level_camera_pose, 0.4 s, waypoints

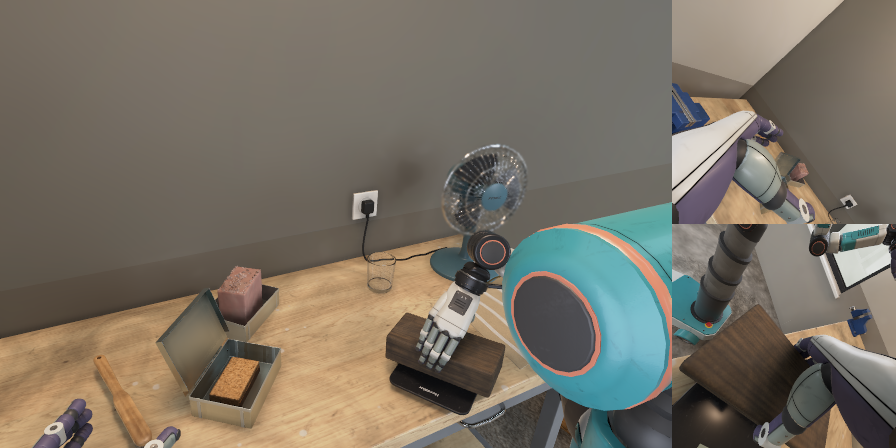R 246 616 728, -9 96 28, -55 18 -82, 93, tips 16 -8 122, 22 109 115, 5 109 119, -12 112 116, -28 104 97. L -205 374 315, 35 3 94, 93 -10 -35, 93, tips 15 10 122, 21 -103 119, 4 -105 123, -13 -106 119, -28 -101 98. Camera 703, 1 43 90, 100 -3 0
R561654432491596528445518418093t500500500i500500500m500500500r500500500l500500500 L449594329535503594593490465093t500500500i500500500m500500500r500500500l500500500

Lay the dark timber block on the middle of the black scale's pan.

R562657432491596528445518419087t494532499i500479505m499491502r501490504
